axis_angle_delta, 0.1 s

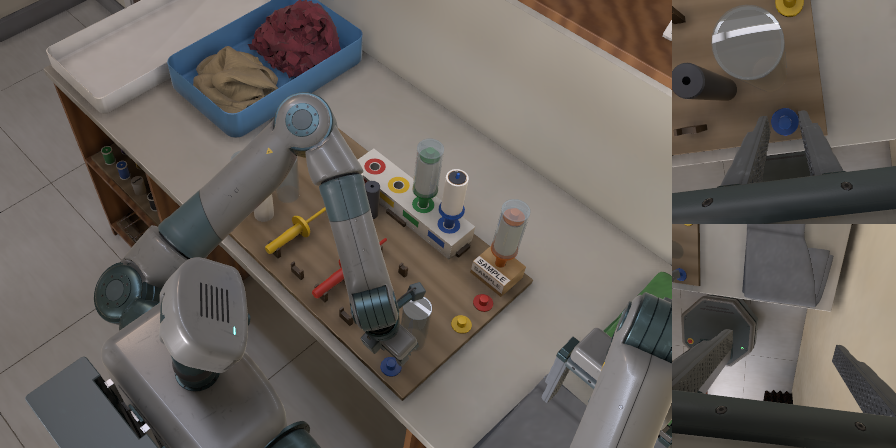R 379 -469 478, 0 0 -100, 0 -100 0, 128. L 427 -77 83, 26 0 -96, 1 -100 0, 37. Base. Camera -145 -536 1461, 41 45 -80, 74 -67 0

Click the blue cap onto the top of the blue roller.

right position: 0.0 0.0 0.0
left position: -0.1 0.1 -2.4; rotation: 0.18 0.21 -0.96 0.4
base: 0.0 0.0 0.0
